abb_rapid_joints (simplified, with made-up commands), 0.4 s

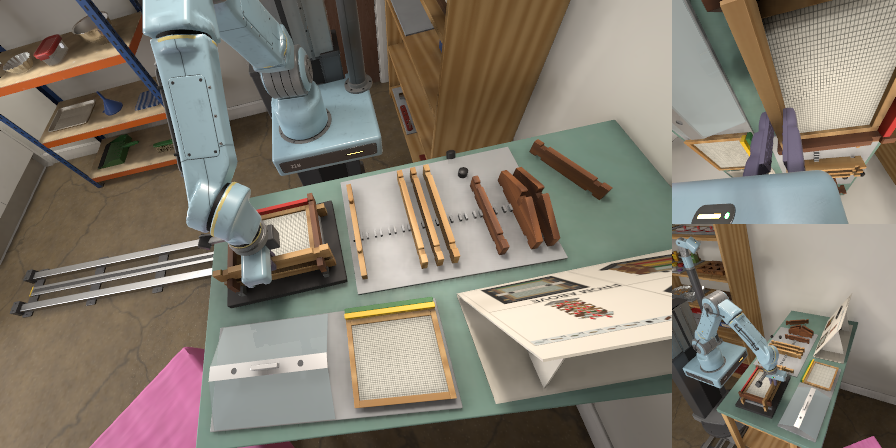R joints 9 30 0 104 -14 53 -116, 549 -70 109, 0 1 -100, -100 -6 0, 11. Torso joints 498. Base. Camera 821 139 650, -51 -11 -86, 11 98 -19
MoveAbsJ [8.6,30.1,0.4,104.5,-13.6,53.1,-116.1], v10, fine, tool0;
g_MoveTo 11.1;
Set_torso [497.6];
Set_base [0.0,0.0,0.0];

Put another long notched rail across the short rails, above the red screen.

g_MoveTo 26.1;
Set_base [0.0,0.1,0.0];
